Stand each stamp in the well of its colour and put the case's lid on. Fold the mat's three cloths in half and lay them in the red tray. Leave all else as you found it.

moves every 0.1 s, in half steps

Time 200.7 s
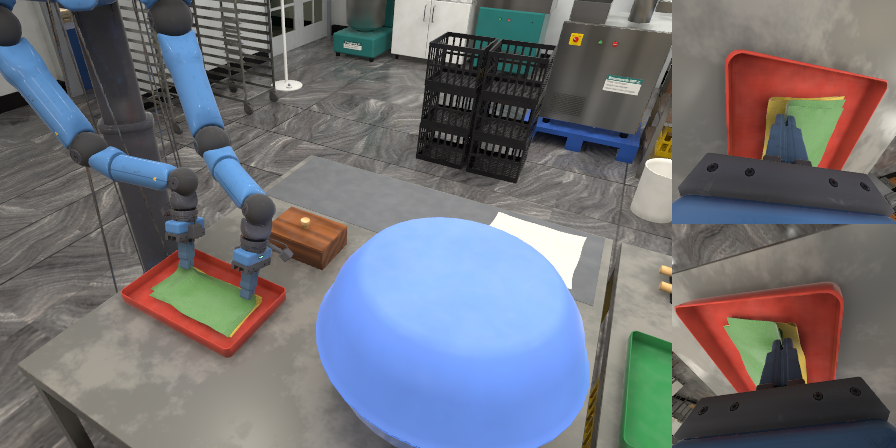C535 R400702489498592462548534581003e328642543 L444703462483594471452466419002e413638548

R500500500
hold
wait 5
R500500502500500500510 L500500500500500500510
R498500502500500500507 L500500500500500500508
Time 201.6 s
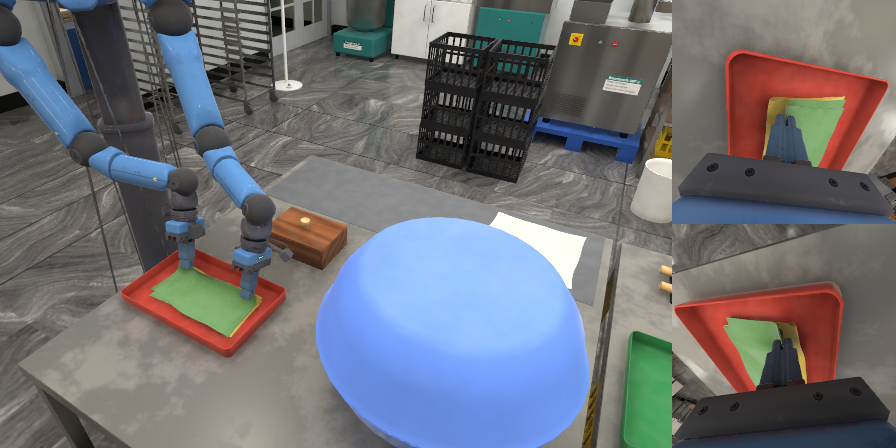C535 R400703489498593462548534581003e328642543 L444703462483594471452466419002e413638547

hold
R500498500
hold
hold
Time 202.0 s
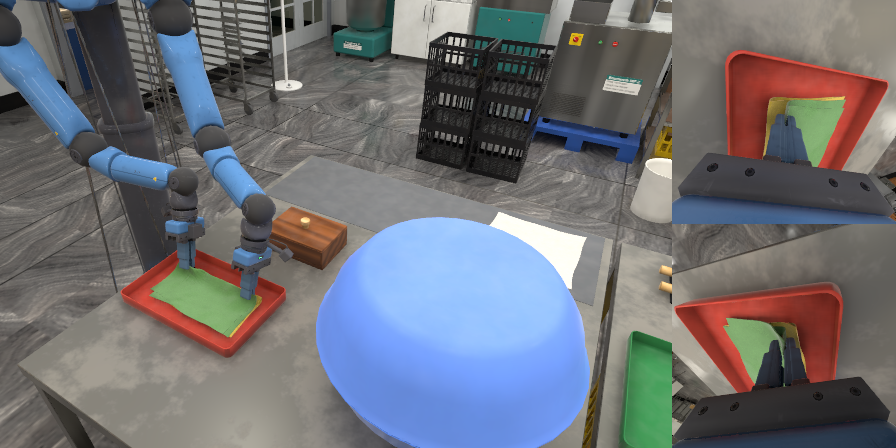C535 R400702489498593462548534581009e328642543 L444703462483594471452466419003e413638547

hold
hold
R500500500500500500513 L500498500500500500512
hold
hold
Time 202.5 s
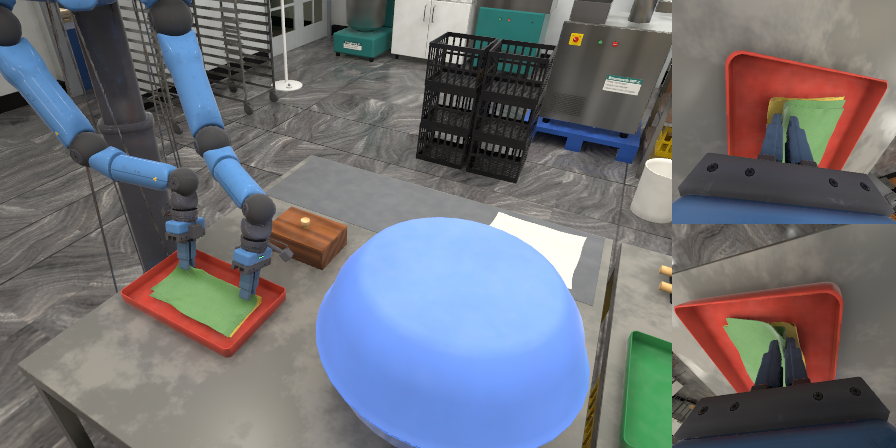C535 R400703489498593462548534581017e328642543 L444703462483594471452466419010e413638547

hold
hold
hold
R500496504 L500496504
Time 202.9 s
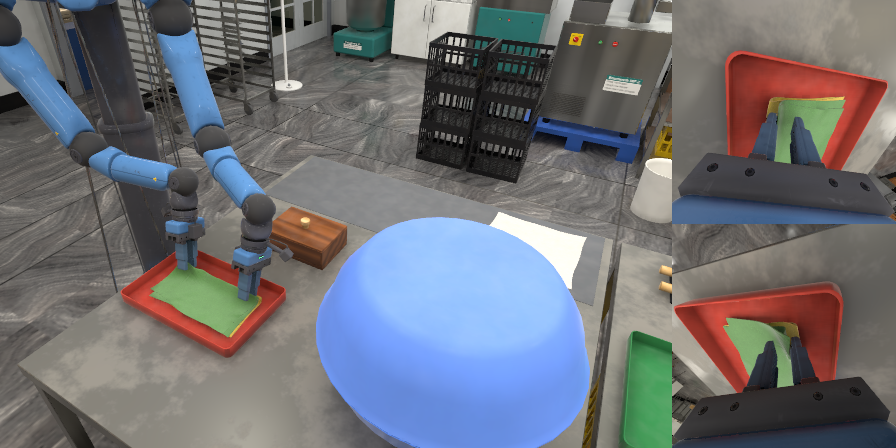C535 R400703489498593462548534581022e328642543 L444703462483594471452466419022e413638547

R504488510 L504490510
R508480514500500500503 L507480516
R509468518500500500503 L509470520
R509458520500500500504 L507460520500500500504
